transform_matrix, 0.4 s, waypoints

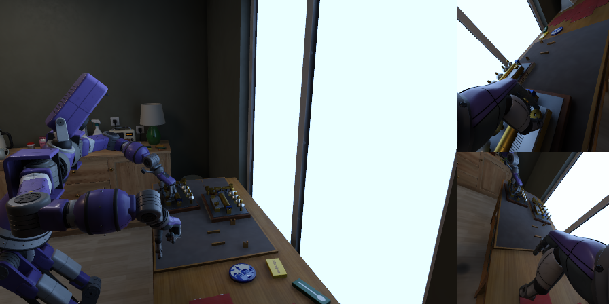R 471 -430 206, 0 0 -100, 54 84 0, 47, tips 15 4 124, 15 89 126, 7 43 74, -10 40 66. L 508 251 82, 0 0 -100, -82 57 0, 15, tips 19 -29 125, 25 -61 126, 5 -57 124, -10 -40 59. Base. Camera 453 -1262 748, 25 93 -27, 97 -26 0
right matrix: -0.841 0.541 0.003 0.471 0.541 0.841 -0.004 -0.430 -0.005 -0.002 -1.000 0.206; gripper: 0.047; thumb: 0.015 0.004 0.124; index: 0.015 0.089 0.126; middle: 0.007 0.043 0.074; ring: -0.010 0.040 0.066
left matrix: -0.566 -0.824 0.000 0.508 -0.824 0.566 0.001 0.251 -0.001 0.001 -1.000 0.082; gripper: 0.015; thumb: 0.019 -0.029 0.125; index: 0.025 -0.061 0.126; middle: 0.005 -0.057 0.124; ring: -0.010 -0.040 0.059
base: 0.000 0.000 0.000

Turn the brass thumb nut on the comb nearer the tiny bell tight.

right matrix: -0.833 0.553 0.001 0.471 0.553 0.833 -0.003 -0.430 -0.002 -0.002 -1.000 0.206; gripper: 0.046; thumb: 0.015 0.005 0.124; index: 0.015 0.090 0.126
left matrix: -0.857 -0.515 -0.001 0.508 -0.515 0.857 0.001 0.249 0.000 0.001 -1.000 0.083; gripper: 0.001; thumb: 0.015 -0.063 0.110; index: 0.020 -0.040 0.117; middle: 0.005 -0.045 0.118; ring: -0.010 -0.042 0.056
base: 0.001 0.000 0.000
